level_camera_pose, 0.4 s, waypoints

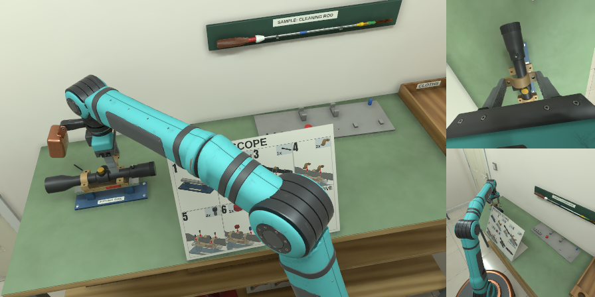R -356 751 704, 0 100 0, 16 0 -99, 62. Base. Camera 1757, -5 72 70, 100 7 0
R411688426500600500516500401062 B500500500

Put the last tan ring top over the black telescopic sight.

R411688426500600500516500401058
